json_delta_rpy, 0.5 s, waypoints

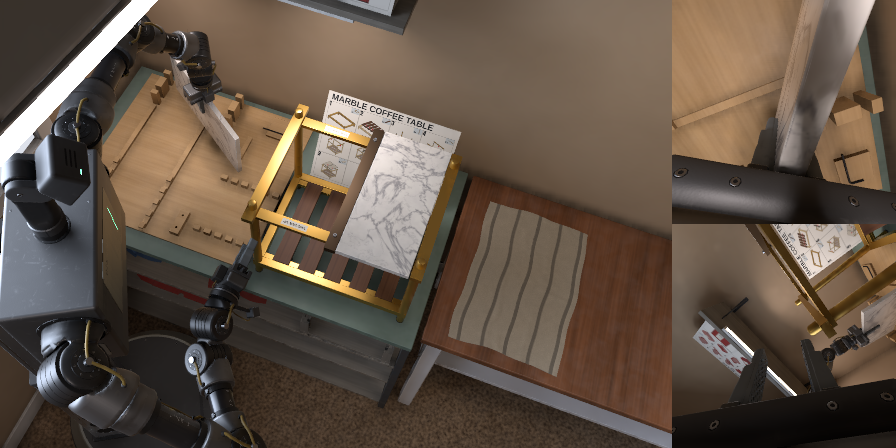R 410 61 416, 49 87 0, -37 22 -90, 40. L 330 724 143, -2 5 -100, 90 44 1, 16. Base. Camera 414 -685 1849, 13 47 -87, 98 -17 5

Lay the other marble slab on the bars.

{"right": {"position": {"x": 0.1, "y": 1.1, "z": 22.6}, "rotation": {"roll": -0.3, "pitch": -0.3, "yaw": -0.1}}, "left": {"position": {"x": -0.7, "y": -0.9, "z": -0.3}, "rotation": {"roll": -0.2, "pitch": 0.4, "yaw": 0.0}, "grip": 0.00}, "base": {"forward": 0.1, "left": 0.0, "turn_left": 0.0}}
